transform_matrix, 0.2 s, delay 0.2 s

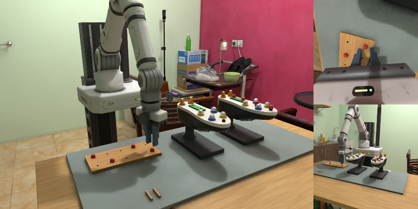R 560 -39 65, -1 0 -100, 96 27 -1, 23. Base. Camera 1236 -423 445, -82 49 -30, 52 85 -2
matrix: -0.268 0.963 -0.011 0.560 0.963 0.268 0.004 -0.039 0.007 -0.009 -1.000 0.065; gripper: 0.023
base: 0.000 0.000 0.000

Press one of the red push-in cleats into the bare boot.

matrix: -0.268 0.963 -0.011 0.559 0.963 0.268 0.004 -0.038 0.007 -0.009 -1.000 0.045
